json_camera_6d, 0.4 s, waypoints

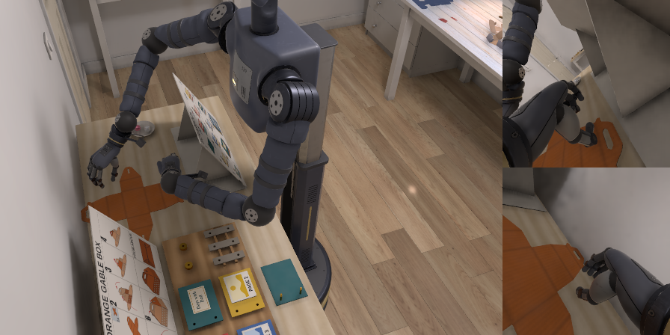R -506 48 1675, -11 80 59, -64 40 -66, 33, tips 15 23 124, 21 71 126, 4 71 125, -12 72 122, -27 74 109. L -270 24 1710, -8 38 92, 21 91 -36, 32, tips 15 -14 108, 15 -79 109, 6 -43 74, -10 -40 66, -21 -39 59. Base. Camera 1271, -1 -71 -71
{"right": {"position": [-0.506, 0.048, 1.675], "rotation": [0.762, 0.452, -0.464, -0.638, 0.399, -0.659], "gripper": 0.033, "thumb": [0.015, 0.023, 0.124], "index": [0.021, 0.071, 0.126], "middle": [0.004, 0.071, 0.125], "ring": [-0.012, 0.072, 0.122], "little": [-0.027, 0.074, 0.109]}, "left": {"position": [-0.270, 0.024, 1.710], "rotation": [0.974, -0.166, 0.153, 0.211, 0.910, -0.358], "gripper": 0.032, "thumb": [0.015, -0.014, 0.108], "index": [0.015, -0.079, 0.109], "middle": [0.006, -0.043, 0.074], "ring": [-0.010, -0.040, 0.066], "little": [-0.021, -0.039, 0.059]}, "base": [0.000, 0.000, 0.000]}

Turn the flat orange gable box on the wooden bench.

{"right": {"position": [-0.506, 0.065, 1.692], "rotation": [0.761, 0.453, -0.464, -0.638, 0.399, -0.658], "gripper": 0.033, "thumb": [0.015, 0.022, 0.124], "index": [0.021, 0.071, 0.125], "middle": [0.004, 0.070, 0.125], "ring": [-0.012, 0.072, 0.122], "little": [-0.027, 0.074, 0.109]}, "left": {"position": [-0.270, 0.039, 1.729], "rotation": [0.974, -0.164, 0.155, 0.210, 0.910, -0.358], "gripper": 0.032, "thumb": [0.015, -0.014, 0.108], "index": [0.015, -0.079, 0.109], "middle": [0.006, -0.043, 0.074], "ring": [-0.010, -0.040, 0.066], "little": [-0.021, -0.039, 0.059]}, "base": [0.000, 0.000, 0.000]}
